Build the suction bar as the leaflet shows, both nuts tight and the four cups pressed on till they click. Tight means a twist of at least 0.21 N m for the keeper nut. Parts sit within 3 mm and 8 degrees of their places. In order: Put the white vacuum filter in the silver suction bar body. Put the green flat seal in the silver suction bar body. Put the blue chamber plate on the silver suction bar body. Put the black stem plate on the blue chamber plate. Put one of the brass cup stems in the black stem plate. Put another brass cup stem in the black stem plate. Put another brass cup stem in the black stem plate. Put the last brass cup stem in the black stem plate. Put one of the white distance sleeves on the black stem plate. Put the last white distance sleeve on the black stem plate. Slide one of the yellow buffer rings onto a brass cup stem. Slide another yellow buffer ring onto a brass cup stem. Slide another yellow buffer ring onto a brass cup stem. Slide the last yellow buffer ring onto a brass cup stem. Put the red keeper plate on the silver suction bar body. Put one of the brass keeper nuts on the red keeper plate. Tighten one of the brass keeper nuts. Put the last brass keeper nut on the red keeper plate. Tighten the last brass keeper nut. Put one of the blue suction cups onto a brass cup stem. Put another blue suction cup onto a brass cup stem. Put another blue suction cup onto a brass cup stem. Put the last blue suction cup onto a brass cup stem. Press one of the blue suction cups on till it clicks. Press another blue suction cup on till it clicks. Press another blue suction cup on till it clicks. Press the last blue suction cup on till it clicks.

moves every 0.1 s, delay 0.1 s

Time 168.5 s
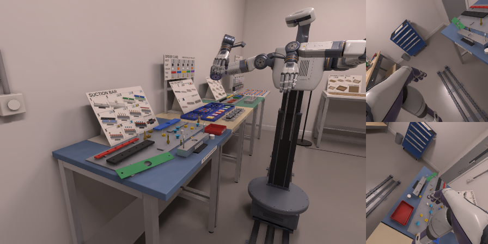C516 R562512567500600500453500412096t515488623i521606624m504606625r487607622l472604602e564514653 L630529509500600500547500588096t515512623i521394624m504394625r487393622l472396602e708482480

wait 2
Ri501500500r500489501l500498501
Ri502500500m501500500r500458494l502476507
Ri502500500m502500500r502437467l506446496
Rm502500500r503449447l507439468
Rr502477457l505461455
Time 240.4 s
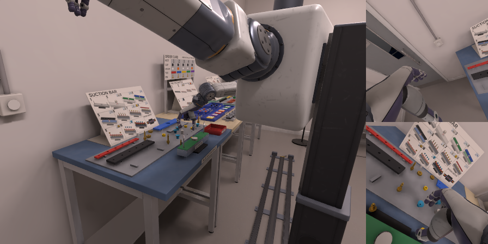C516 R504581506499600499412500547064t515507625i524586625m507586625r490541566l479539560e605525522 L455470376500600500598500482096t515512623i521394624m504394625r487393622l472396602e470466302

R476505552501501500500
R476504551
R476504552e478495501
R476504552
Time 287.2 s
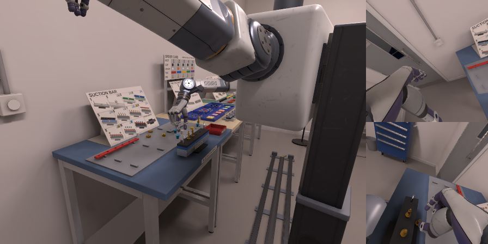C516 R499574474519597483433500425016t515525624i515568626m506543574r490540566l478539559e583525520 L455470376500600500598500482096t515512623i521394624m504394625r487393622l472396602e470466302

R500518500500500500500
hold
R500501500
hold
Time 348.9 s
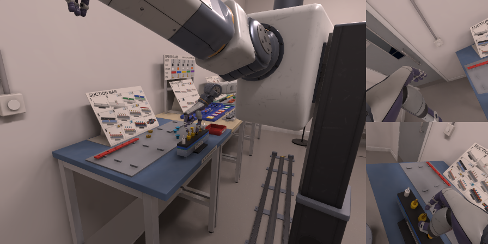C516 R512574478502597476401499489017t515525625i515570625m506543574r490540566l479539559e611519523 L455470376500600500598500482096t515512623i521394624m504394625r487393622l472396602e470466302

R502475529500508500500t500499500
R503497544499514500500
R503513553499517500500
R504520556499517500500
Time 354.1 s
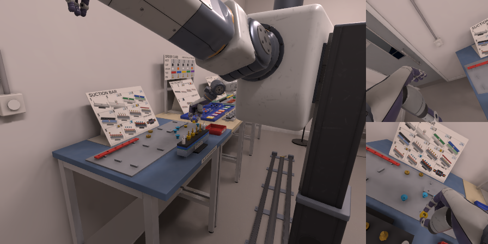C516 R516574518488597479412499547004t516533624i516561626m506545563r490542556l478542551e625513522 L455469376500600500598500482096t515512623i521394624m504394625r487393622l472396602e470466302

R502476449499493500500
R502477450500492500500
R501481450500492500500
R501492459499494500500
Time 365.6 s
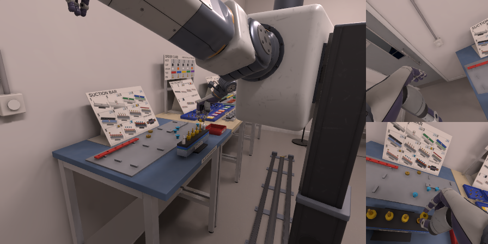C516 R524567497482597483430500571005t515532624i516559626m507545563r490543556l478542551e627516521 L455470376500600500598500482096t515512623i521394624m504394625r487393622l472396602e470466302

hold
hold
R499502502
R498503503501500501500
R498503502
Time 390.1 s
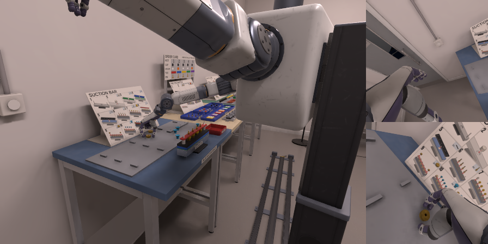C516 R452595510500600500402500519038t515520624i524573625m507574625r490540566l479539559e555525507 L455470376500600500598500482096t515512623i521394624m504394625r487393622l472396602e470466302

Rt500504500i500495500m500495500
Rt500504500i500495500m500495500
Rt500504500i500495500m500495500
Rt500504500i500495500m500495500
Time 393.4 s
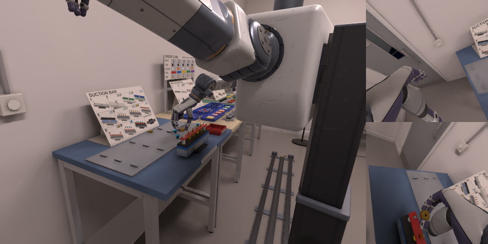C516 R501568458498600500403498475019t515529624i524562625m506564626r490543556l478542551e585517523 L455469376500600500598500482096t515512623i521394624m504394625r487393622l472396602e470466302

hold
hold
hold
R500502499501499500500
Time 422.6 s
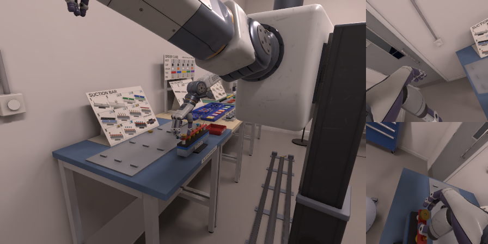C516 R502574457507600494427501432039t515520624i524574625m506573625r490540566l478539559e574494524 L455470375500600500598500482096t515512623i521394624m504394625r487393622l472396602e470466302

R500500500499483500500
Ri500496500m500496500
Rt500503500i500496500m500496500
Ri500496500m500496500
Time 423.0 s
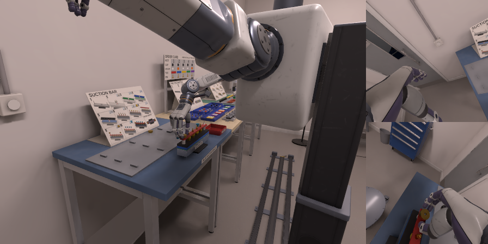C516 R501574458508599494447500416031t515523624i524570625m506569625r490540566l478539559e574503523 L455470376500600500598500482096t515512623i521394624m504394625r487393622l472396602e470466302

Rt500503500i500496500m500496500
Rt500503500i500496500m500496500
Ri500496500m500501500
Rt499503501i499500500m500501500
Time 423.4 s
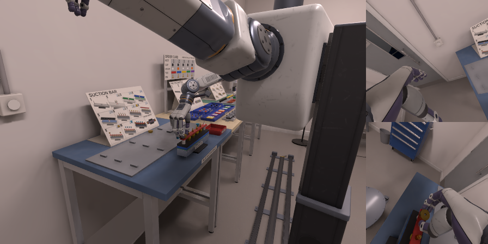C516 R502574457508599494446500416024t516526624i524566625m506566625r490540566l478539559e574503523 L455470376500600500598500482096t515512623i521394624m504394625r487393622l472396602e470466302

Rt499503501
Rt500504500
Rt501505498i500495499m500497499r500500499
Rt501510497i499492498m500493498r500500497l501500498
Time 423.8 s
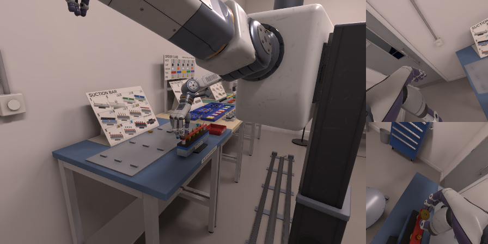C516 R502574457508599494446500416023t515529625i523566625m506567625r490540566l478539559e574503523 L455469376500600500598500482096t515512623i521394624m504394625r487393622l472396602e470466302

Rt501512496i499490498m500492497
R500500500t501515495i499490497m500492497r500500497l501501497
Rt501517495i499490497m500492497r500500497
Rt501518494r500500497l500500498
Rt501519494i498490497m499491497r500500497l500500498
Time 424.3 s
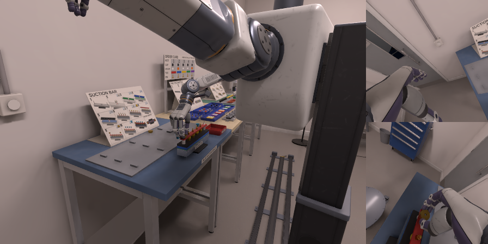C516 R502574457508599494446500416019t515530624i524563625m506565625r490540562l479540556e574503523 L455470376500600500598500482096t515512623i521394624m504394625r487393622l472396602e470466302

Ri498489497r500500497l500500498
Rt502520493m500490496l500501498
R500500500500509500500r500501497l500501498
R500500501500522500500l500501498
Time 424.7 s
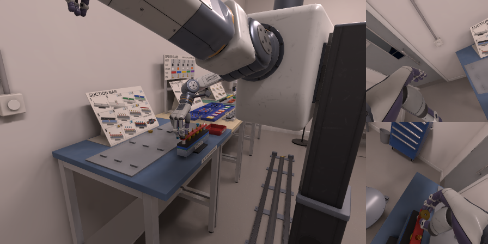C516 R502574457508599494446500416019t515530624i524563625m506565625r490540559l479540554e574503523 L455469376500600500598500482096t515512623i521394624m504394625r487393622l472396602e470466302

R501500501501530500500l500501498
R501500501501532500500t504522493i498488496m499488496r500501499
R501500500500532500500t507524491i497487495m499486494
R500501500500532500500r499501499
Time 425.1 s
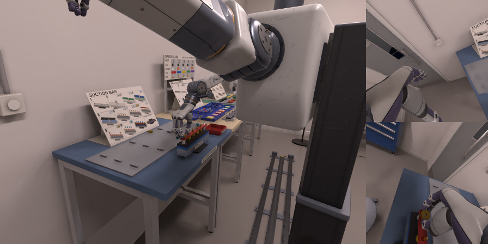C516 R502574457506600493421500439018t511532623i525562625m507566625r490541557l478541551e577498524 L455469375500600500598500482096t515512623i521394624m504394625r487393622l472396602e470466302

R499501501500533500500t512523492r499501499
R499500502500534500500m499485494
R499500503500529500500t517523492r500501500
R501501499500492500500
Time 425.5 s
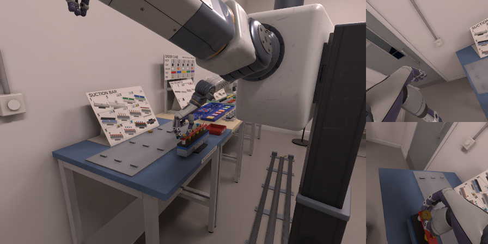C516 R502574457502600490402500479016t507532623i525562625m507566625r490542556l478542551e581506525 L455469375500600500598500482096t515512623i521394624m504394625r487393622l472396602e470466302

Rt518524491
R501500498
Rt515525490i497486495m499489495
hold
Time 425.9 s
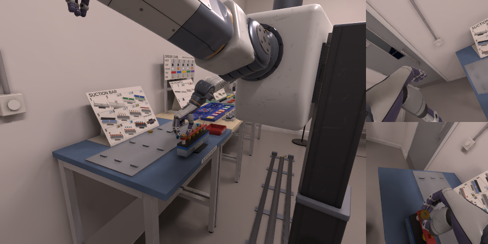C516 R502574457502600491404500472017t510531623i525563625m507564625r490543556l478542551e581504525 L455470376500600500598500482096t515512623i521394624m504394625r487393622l472396602e470466302

R500500499500500500500
Rt516525490i497485495
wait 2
Rt513519493i497488496m499492497
Rt504507498i499496499m500497499
Rt500499500i500501500m500501500
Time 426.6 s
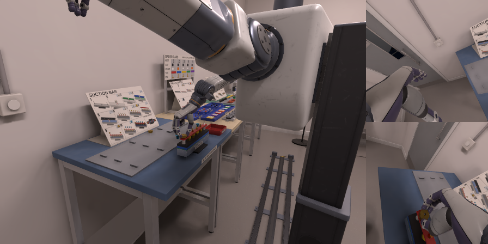C516 R502574458502600491404500472018t512531624i525563625m505564624r490543556l478542551e581504525 L455470376500600500598500482096t515512623i521394624m504394625r487393622l472396602e470466302

R501500498t500497500i500503500m501504500
Rt501495500i500505500m500505500
Rt503490500i499509500m500510500r500499502l501498502
Rt504491501i499507500m500507501r500498506l501498505
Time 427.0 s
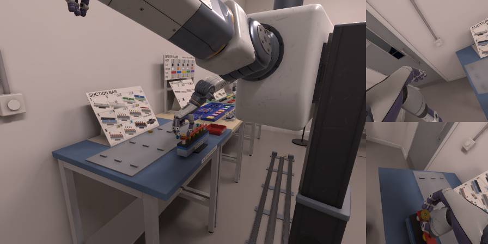C516 R502574457502600491404500472026t511526624i525568625m506568624r490543556l478542551e581504525 L455470376500600500598500482096t515512623i521394624m504394625r487393622l472396602e470466302

Rt503495501m500503501r500499504l500499504
Ri499501500r500499503l500499503
Rt501501500r500500502l500500502
hold
Rr500500502l500500502
Rr500500502
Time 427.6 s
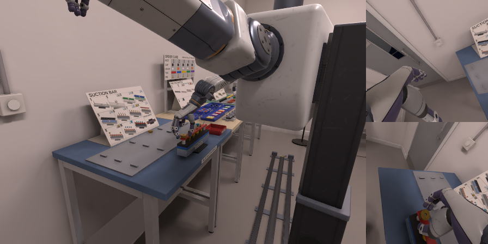C516 R502574457503600491404500472038t515520624i524573625m506573626r490541563l478539557e581504525 L455469376500600500598500482096t515512623i521394624m504394625r487393622l472396602e470466302

Rr500500502l500500502
R500497499r500500502l501500502
R501493498
R501490498499500499500r500499501
R501488499
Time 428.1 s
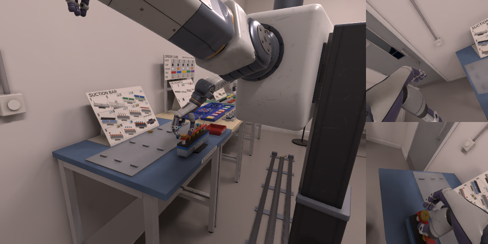C516 R502573457503600491404500472038t515520624i524573625m506573626r490541565l479539560e581504525 L455470376500600500598500482096t515512623i521394624m504394625r487393622l472396602e470466302

R500490500500500500500
hold
hold
hold
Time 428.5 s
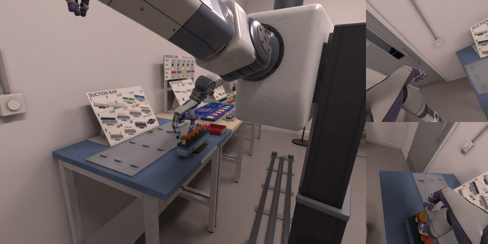C516 R502570457503600490404500472038t515520624i524573625m506573626r490540566l479539560e581502525 L455470376500600500598500482096t515512623i521394624m504394625r487393622l472396602e470466302

R497491503500501500500t500499500i500501500m500501500
R494485509500502500500
R485491522501505500500
R478505535501508500500e499495500
R472512543502510500500
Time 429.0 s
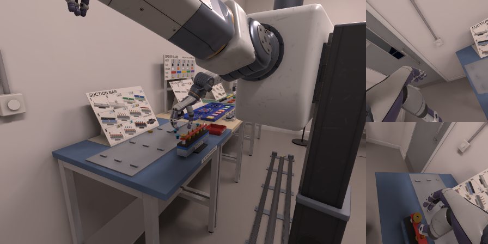C516 R499566460503600491403500475040t515519624i524574625m506574626r490540566l479539560e582499526 L455469376500600500598500482096t515512623i521394624m504394625r487393622l472396602e470466302

R471514544502511500500
R471514543502511500500
R471514543502510500500
R472513544502510500500
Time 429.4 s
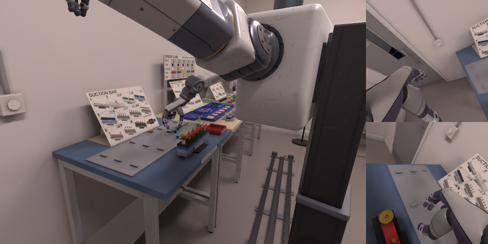C516 R488571478502600493401501490040t515519624i524574625m506574626r490540566l479539560e580500525 L455470376500600500598500482096t515512623i521394624m504394625r487393622l472396602e470466302

R472514545502510500500e484504495
R471514544502511500500e482505494
R471514544502511500500e481506493
R471514544502511501500e481509492
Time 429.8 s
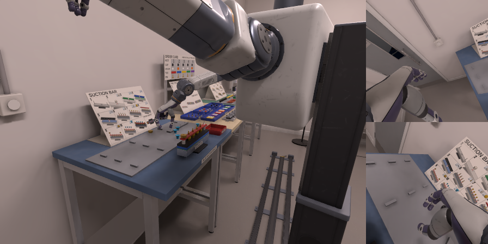C516 R476577495502600495400502504040t515519624i524574625m506574626r490540566l479539560e574502523 L455469376500600500598500482096t515512623i521394624m504394625r487393622l472396602e470466302

R471513544502511501500e477510490
R471513544502510500500e474511487
R471513544503510500500e472512485
R471514543503510501500e470514482
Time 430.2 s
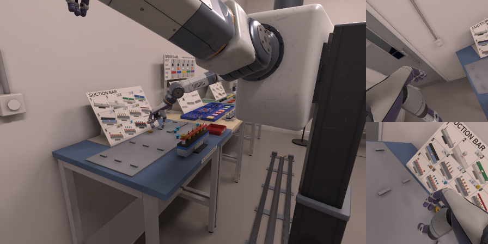C516 R464582513501600496402502519040t515519624i524574625m506574626r490540566l479539560e565506519 L455469376500600500598500482096t515512623i521394624m504394625r487393622l472396602e470466302

R473514539502510501500e469516479
R478513532502508500500
R486514522502506500500
R493509511
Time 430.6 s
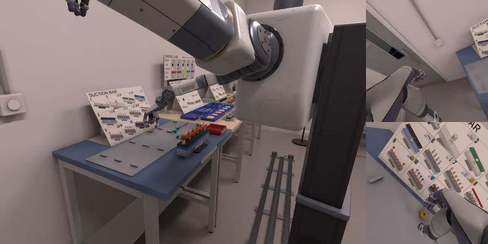C516 R453588528501600499405501531040t515519624i524574625m506574626r490540566l479539560e553512510 L455469376500600500598500482096t515512623i521394624m504394625r487393622l472396602e470466302

hold
hold
R500501500
hold
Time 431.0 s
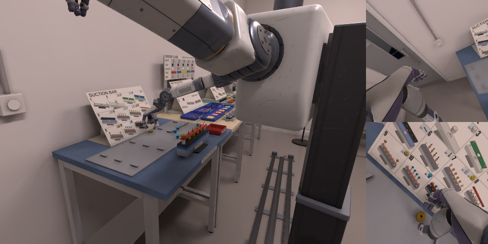C516 R451590531500600500406500534040t515519624i524574625m506574626r490540566l479539560e550514507 L455469376500600500598500482096t515512623i521394624m504394625r487393622l472396602e470466302

hold
R500505500
R501510500
R501514499
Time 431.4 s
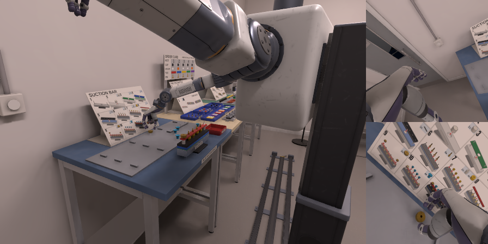C516 R451591531500600500406500534040t515519624i524574625m506574626r490540566l479539560e550515507 L455470376500600500598500482096t515512623i521394624m504394625r487393622l472396602e470466302

R500512499
R499508500
hold
hold
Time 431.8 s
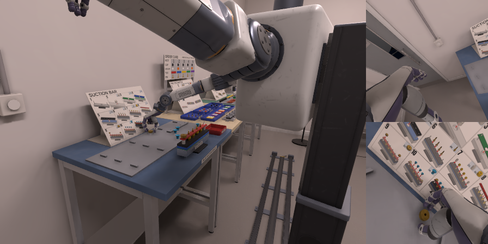C516 R451595531500600500406500534040t515519624i524574625m506574626r490540566l479539560e549518505 L455470376500600500598500482096t515512623i521394624m504394625r487393622l472396602e470466302

Rt500505500i500495500m500495500
hold
Rt500505500i500495500m500495500
R500500500t500504500i500495500m500494500
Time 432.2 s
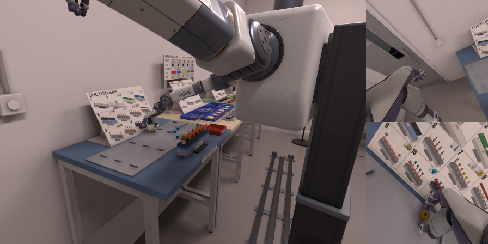C516 R451595531500600500406500534033t515523624i524571625m506570626r490540566l479539560e548518505 L455469376500600500598500482096t515512623i521394624m504394625r487393622l472396602e470466302

Rt500504500i500495500m500495500
Rt500504500i500495500m500494500
Rt500504500i500495500m500494500
Rt500499500i500495500m500499499
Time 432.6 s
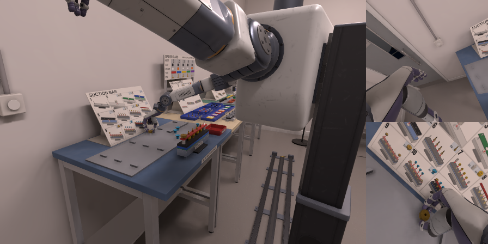C516 R451595531500600500406500534023t515527624i524565625m506565626r490540566l479539560e548518505 L455470376500600500598500482096t515512623i521394624m504394625r487393622l472396602e470466302

Rt500503500i500499500m500498499
Rt501510498i499498499m500496498r500500499l500500499
Rt501515496i499496498m500494498r500500497l500500497
Rt501512497i499496499l501500497
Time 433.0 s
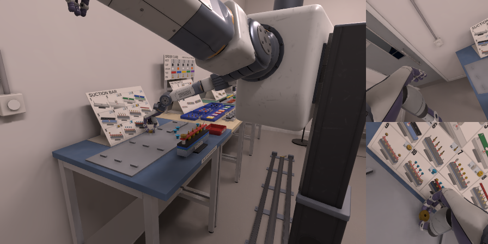C516 R451595531500600500406500534021t515527625i524563626m506563626r490540566l479539560e548518505 L455470376500600500598500482096t515512623i521394624m504394625r487393622l472396602e470466302

Ri499495499m500493498r500500497
Rr500500497l501501497
hold
Rt500511497r500500497l500500498
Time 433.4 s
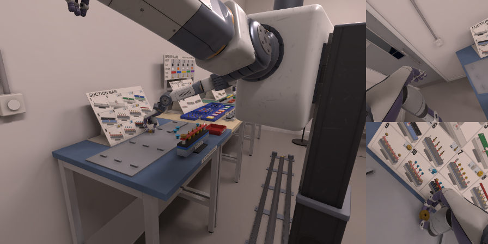C516 R451595531500600500406500534020t516528624i523563626m506563626r490540561l479540555e549518505 L455470376500600500598500482096t515512623i521394624m504394625r487393622l472396602e470466302

Rr500501497l500500498
hold
R502495499500499500500r500501498l500501498
R505485498
R516478496500496500500
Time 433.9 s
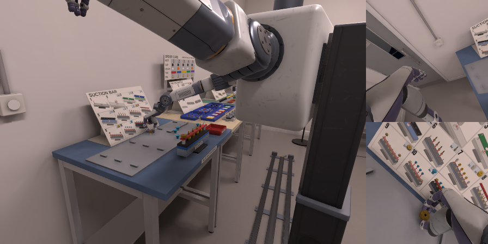C516 R451595531500600500406500533020t515528624i523563626m506563626r490541558l479540553e549518505 L455470376500600500598500482096t515512623i521394624m504394625r487393622l472396602e470466302

R533478490500493500500r499501499l500501499e541476533
R548481486500490500500e553475536
R553482483499489500500t500513497i500494498m500492497l500501499e556478531
R553483483499488500500t501515496i499493498r500501499e555482524
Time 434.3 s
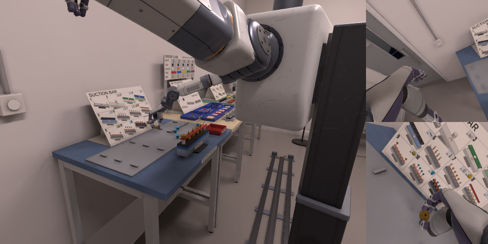C516 R462587528500600501403500525020t515528624i523563626m506563626r490542557l478541552e563509517 L455470376500600500598500482096t515512623i521394624m504394625r487393622l472396602e470466302

R552484483499488499500m500491497
R552484483499488499500r500501499
R552483483499488499500
R553483483499488500500m499491496
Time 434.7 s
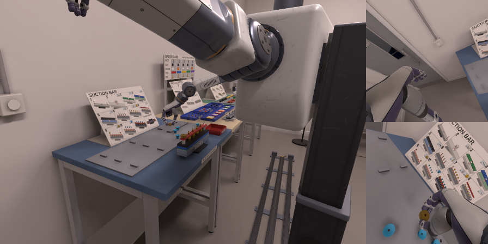C516 R483580522500600500400500510020t515528624i523563625m507563626r490542556l478542551e585503526 L455470376500600500598500482096t515512623i521394624m504394625r487393622l472396602e470466302

R553484483499488500500e552487503
R553484483499488500500
R552484483500488499500
R552484484500488499500
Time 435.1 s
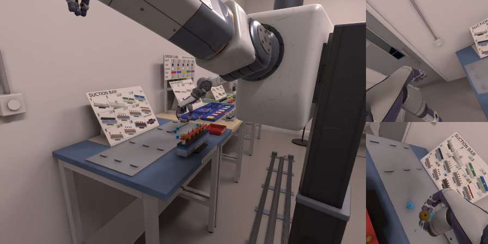C516 R505573516499600500400499493019t515528624i523563625m506563626r490543556l478542551e606498528 L455469376500600500598500482096t515512623i521394624m504394625r487393622l472396602e470466302

R551483484499488499500
R544489486499490499500
R531500490499493500500
R518507494500495500500
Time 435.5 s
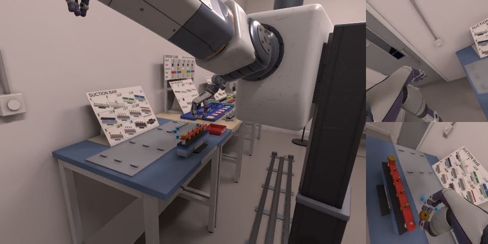C516 R525567510500600500402500478019t515528624i523563625m506563626r490543556l478542551e626496524 L455469376500600500598500482096t515512623i521394624m504394625r487393622l472396602e470466302

R507506498
hold
R500500500499500499500
hold
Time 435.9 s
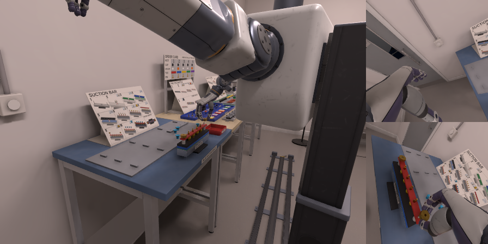C516 R529569508500600500403500474019t515528624i523563625m506563626r490543556l478542551e630496523 L455470376500600500598500482096t515512623i521394624m504394625r487393622l472396602e470466302

hold
R499502500501500501500
R498505499502500501500
R499507499
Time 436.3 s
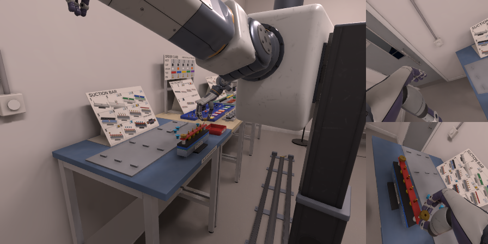C516 R529569508500600500403500474019t515528624i523563625m506563626r490543556l478542551e630496523 L455469376500600500598500482096t515512623i521394624m504394625r487393622l472396602e470466302

R500507499
R500507500500501501500
R500507500
hold
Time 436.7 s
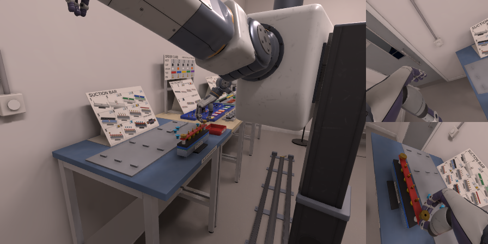C516 R529572508499600501403499474019t515528624i523563625m506563626r490543556l478542551e629497523 L455470376500600500598500482096t515512623i521394624m504394625r487393622l472396602e470466302

R500502500
hold
hold
R501500499500512499500
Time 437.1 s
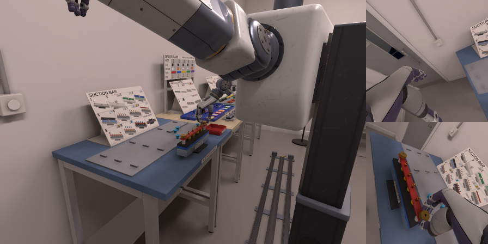C516 R529573508499600501403499475019t515528624i523563625m506563626r490543556l478542551e629498523 L455470376500600500598500482096t515512623i521394624m504394625r487393622l472396602e470466302

R501500499500524499500
R500500499500533500500e506512497
R500500499500538500500e502522497
R500500500500540500500t501511497i500495499m500493498
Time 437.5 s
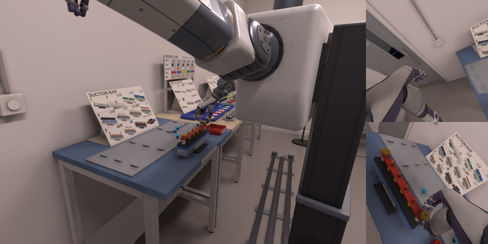C516 R529573508500600502400500508019t514528624i523562625m506563626r490543556l478542551e630499523 L455470376500600500598500482096t515512623i521394624m504394625r487393622l472396602e470466302

R500500500501527500500t501504499i500498499m500497499
R500500500501512501500t500499500i500501500m500501500
Rt500497500i499504500m500503500
Rt500495500i499506500m500505500
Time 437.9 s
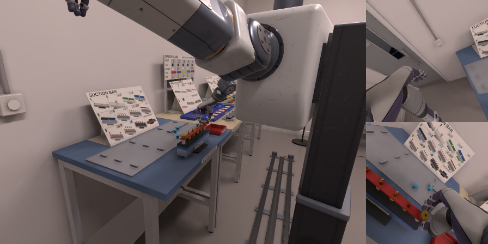C516 R529573508500600502408499538022t514527624i524563625m506565626r490543556l478542551e629505523 L455470376500600500598500482096t515512623i521394624m504394625r487393622l472396602e470466302

Rt501488500i500513500m500514499r500500503l501498502
Rt501492500m500511499r500499504l500499503
Ri501507500m500506500r500498507l501498506
Rr500499504l500499504
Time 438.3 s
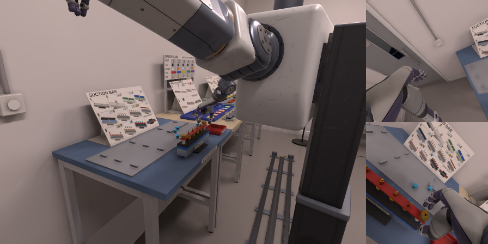C516 R529573508500600502408499538044t515517624i524576626m506577625r490542559l478541553e629505523 L455470376500600500598500482096t515512623i521394624m504394625r487393622l472396602e470466302

Rm500499500r500500504
Rr500500502l500500502
Rr500500502
Rr500500502
Rl501500501
Rr500499501
Rr500499501l500500501
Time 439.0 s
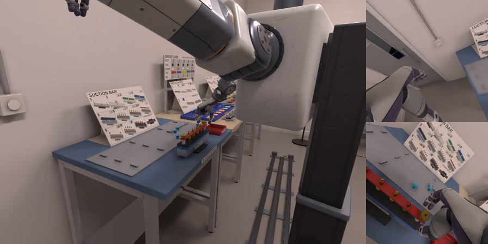C516 R529573508500600502408499538044t515517624i524577626m506576625r490541565l479539559e629505523 L455470376500600500598500482096t515512623i521394624m504394625r487393622l472396602e470466302

R496501500499500500500t500497500i500503500m500503500
R488502501498500500500
R481502501t500498500
R478502501m500501500
R479501502
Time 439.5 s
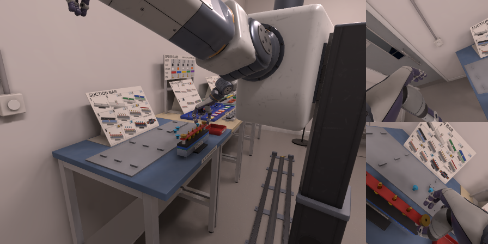C516 R525574508500600500408500538050t515514624i524579626m506579625r490540566l478540559e625506524 L455469376500600500598500482096t515512623i521394624m504394625r487393622l472396602e470466302

R481500508500500500500
R487499514t499509500
R495499520t497510500
R505500520t494509499
